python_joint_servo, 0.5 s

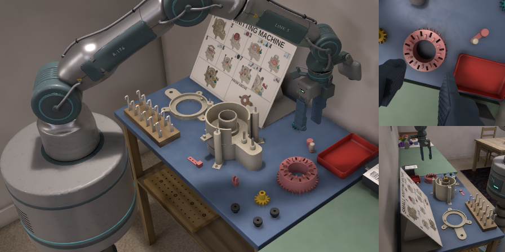R joints 31 52 70 0 58 62, 617 -353 214, -1 1 -100, 100 -6 -1, 45. Torso joints 267. Base. Camera -309 -1098 1160, 43 64 -63, 79 -61 -8
arm.servo_j([0.542, 0.910, 1.223, 0.002, 1.019, 1.085])
arm.gripper.move(0.045)
torso.move(0.267)
base.move(0.000, 0.000, 0.000)

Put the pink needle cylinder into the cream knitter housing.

arm.servo_j([0.542, 0.945, 1.183, -0.002, 1.009, 1.191])
